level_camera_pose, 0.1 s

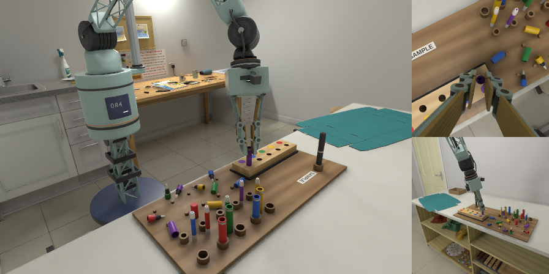R 119 335 698, 2 97 -26, -100 0 -7, 16. Base. Camera 440, -2 39 92, 100 5 0
R530584424502597474400500493016 B500500500

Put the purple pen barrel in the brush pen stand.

R530586424502596474400500493013
